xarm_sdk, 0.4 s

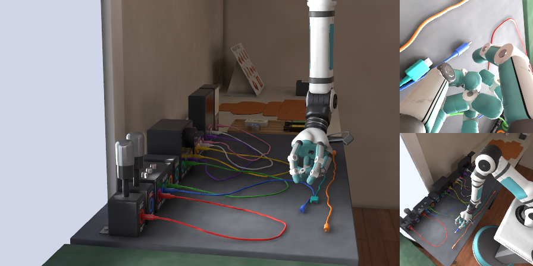R 431 201 61, 13 68 -72, 97 5 22, 20, tips 0 11 129, 25 -8 147, 15 21 146, 14 -9 110, 21 8 86. Base. Camera 407 1730 519, 18 -96 -21, -98 -19 0
arm.set_servo_cartesian([431.3, 200.6, 61.4, 163.0, -41.3, 104.4])
arm.set_gripper_position(106)
arm.move_thumb(0.0, 10.9, 129.0)
arm.move_index(25.4, -8.4, 146.6)
arm.move_middle(15.2, 21.3, 146.3)
arm.move_ring(14.1, -8.9, 109.9)
arm.move_little(21.1, 8.1, 85.6)
base.move(0.0, 0.0, 0.0)

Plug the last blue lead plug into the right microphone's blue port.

arm.set_servo_cartesian([433.4, 222.2, 31.3, 162.9, -41.7, 105.7])
arm.set_gripper_position(183)
arm.move_thumb(0.0, 27.9, 102.1)
arm.move_index(25.3, -8.2, 146.6)
arm.move_middle(15.2, 21.2, 146.3)
arm.move_ring(12.2, -17.2, 93.4)
arm.move_little(20.3, 6.7, 93.5)
